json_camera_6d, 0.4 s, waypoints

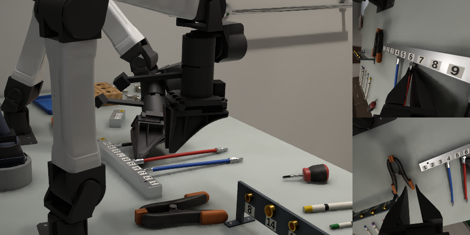R -10 48 1045, -4 96 29, -30 -29 91, 21. L -81 80 1253, 8 87 -49, -35 48 80, 9. Camera 1278, 2 -95 -30
{"right": {"position": [-0.010, 0.048, 1.045], "rotation": [-0.954, 0.055, -0.296, -0.299, -0.290, 0.909], "gripper": 0.021}, "left": {"position": [-0.081, 0.080, 1.253], "rotation": [-0.934, -0.104, -0.341, -0.347, 0.484, 0.804], "gripper": 0.009}}

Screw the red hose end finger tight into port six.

{"right": {"position": [-0.010, 0.048, 1.046], "rotation": [-0.953, 0.055, -0.296, -0.299, -0.290, 0.909], "gripper": 0.021}, "left": {"position": [-0.082, 0.081, 1.250], "rotation": [-0.930, -0.115, -0.349, -0.364, 0.420, 0.831], "gripper": 0.024}}
